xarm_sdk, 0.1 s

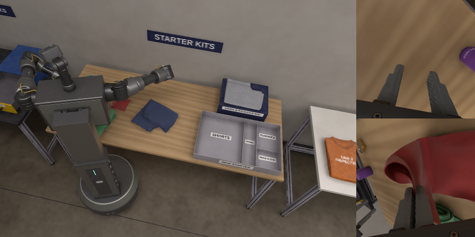R 397 -196 97, 25 64 -73, -26 -68 -68, 3. L 382 141 86, 18 0 -98, 98 1 18, 36. Base. Camera -993 -372 1681, 57 -14 -81, -18 -98 5
right.set_servo_cartesian([396.6, -195.9, 96.9, -136.8, -0.2, -21.0])
right.set_gripper_position(23)
left.set_servo_cartesian([381.9, 141.4, 85.9, 169.6, -0.1, 90.6])
left.set_gripper_position(277)
base.move(0.0, 0.0, 0.0)

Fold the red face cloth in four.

right.set_servo_cartesian([388.3, -217.2, 80.2, -132.9, 0.1, -21.0])
right.set_gripper_position(0)
left.set_servo_cartesian([382.2, 141.6, 85.6, 169.6, -0.1, 90.6])
